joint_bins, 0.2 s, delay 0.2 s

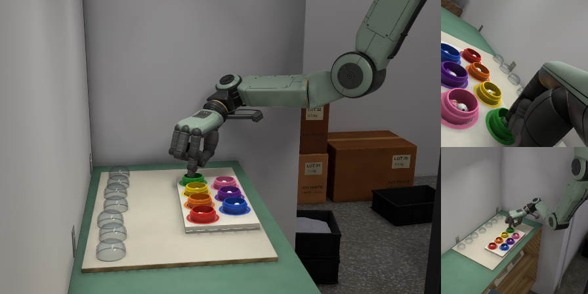R joints 55 17 66 61 -87 -96, 517 -271 50, 33 23 -91, 74 53 41, 0, tips 27 53 96, 23 58 149, 8 53 90, -13 48 80. Torso joints 796. Base. Camera 906 919 464, -35 -90 -27, -93 36 1

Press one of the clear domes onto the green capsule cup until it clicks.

128 127 136 128 125 133 0 128 128 128 128 127 128 128 128 128 128 128 128 128 128 128 128
